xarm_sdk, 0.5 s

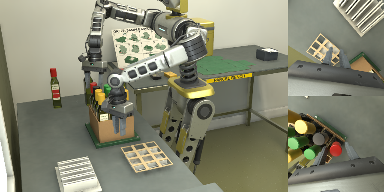R 457 -5 976, 14 16 -98, 76 -65 0, 56. L 437 391 922, 0 0 -100, 52 -85 0, 22. Base. Camera 714 1587 1522, -28 -89 -35, -95 31 -3
right.set_servo_cartesian([457.0, -4.9, 976.2, -180.0, -12.3, 49.2])
right.set_gripper_position(433)
left.set_servo_cartesian([437.1, 391.0, 921.9, -180.0, -0.1, 31.5])
left.set_gripper_position(171)
base.move(0.0, 0.0, 0.0)

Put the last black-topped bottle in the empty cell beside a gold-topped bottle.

right.set_servo_cartesian([456.8, -6.2, 1002.2, -180.0, -12.1, 49.2])
left.set_servo_cartesian([437.2, 390.8, 922.0, -180.0, -0.1, 31.5])
